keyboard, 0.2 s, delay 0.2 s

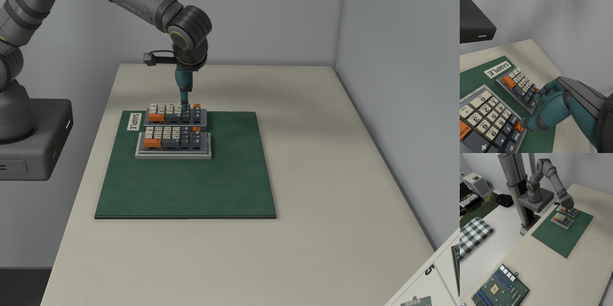R -80 509 1156, 0 100 -1, -5 1 100, 29, tips 13 11 104, 13 68 106, 5 36 62. Base. Camera 607, 1 48 88, 100 -3 0

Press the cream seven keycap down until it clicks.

> d2 w3
